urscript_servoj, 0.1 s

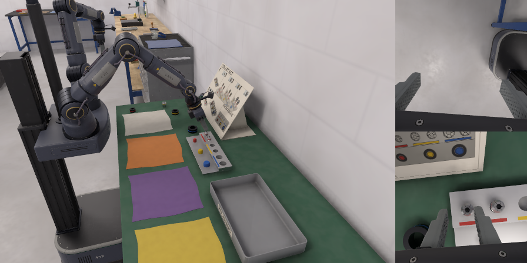R joints -9 48 -18 82 -11 28 7, 632 -230 931, 37 -1 -93, -3 -100 -1, 36. L joints 58 -4 -6 92 -9 74 -64, 182 567 1129, 0 0 -100, 0 -100 0, 110. Torso joints 562. Base. Camera 274 -1348 1596, 24 83 -51, 96 -28 0
servoj([-0.1639, 0.8417, -0.3180, 1.4373, -0.1962, 0.4961, 0.1143]) # right
rq_move(173) # right
servoj([1.0164, -0.0713, -0.1119, 1.5987, -0.1607, 1.2994, -1.1107]) # left
rq_move(0) # left
set_torso([0.562])
set_base([0.000, 0.000, 0.0000])

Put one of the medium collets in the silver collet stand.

servoj([-0.2388, 0.8156, -0.3136, 1.4808, -0.2119, 0.5165, 0.1257]) # right
